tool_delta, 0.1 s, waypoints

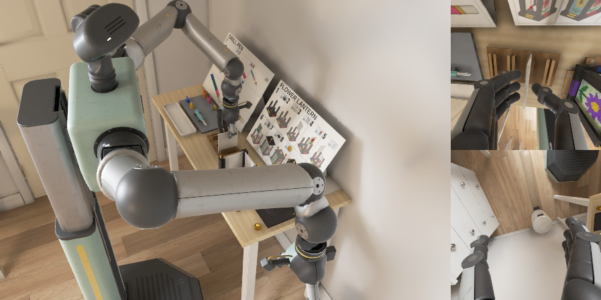R 165 855 492, 0 100 0, -24 0 97, 126, tips 0 -75 145, 23 74 147, 0 74 147, -23 74 147. L 9 1098 1326, -5 99 10, 38 11 -92, 18, tips 0 19 145, 23 -16 147, 0 -17 146, -23 -16 147. Base. Camera 1209, 0 67 74, 100 0 0

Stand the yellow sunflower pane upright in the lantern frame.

R500500500500500500500 L500501506501500500495t500496499i500502500m500502500r500502500 B500500500
